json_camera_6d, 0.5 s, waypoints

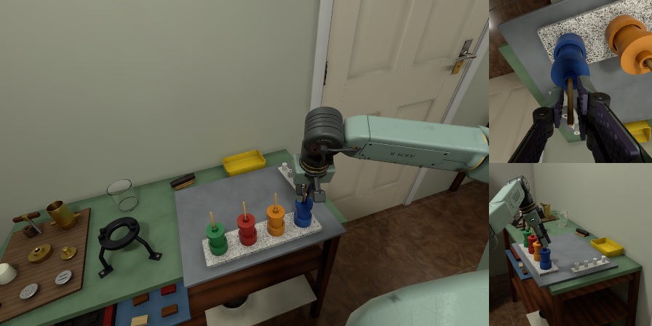R 162 78 630, 8 54 84, -100 6 6, 15. Base. Camera 596, -8 -80 -60
{"arm": {"position": [0.162, 0.078, 0.630], "rotation": [0.018, 0.838, -0.545, -0.997, 0.058, 0.056], "gripper": 0.015}, "base": [0.000, 0.000, 0.000]}

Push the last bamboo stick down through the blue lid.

{"arm": {"position": [0.156, 0.031, 0.584], "rotation": [0.018, 0.838, -0.545, -0.997, 0.058, 0.056], "gripper": 0.060}, "base": [0.000, 0.000, 0.000]}
